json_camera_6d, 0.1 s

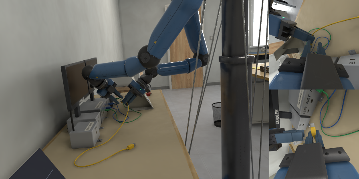R -49 71 1189, -64 77 1, 57 47 67, 14. L -87 53 1161, 59 60 54, -53 79 -30, 26. Base. Camera 411, -9 -98 -20
{"right": {"position": [-0.049, 0.071, 1.189], "rotation": [-0.514, -0.436, 0.738, 0.571, 0.469, 0.674], "gripper": 0.014}, "left": {"position": [-0.087, 0.053, 1.161], "rotation": [0.611, 0.110, -0.784, -0.531, 0.792, -0.302], "gripper": 0.026}, "base": [0.000, 0.000, 0.000]}

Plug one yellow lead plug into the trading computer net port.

{"right": {"position": [-0.066, 0.079, 1.207], "rotation": [-0.693, -0.431, 0.578, 0.499, 0.292, 0.816], "gripper": 0.000}, "left": {"position": [-0.083, 0.078, 1.119], "rotation": [0.438, 0.177, -0.881, -0.696, 0.687, -0.208], "gripper": 0.026}, "base": [0.000, 0.000, 0.000]}
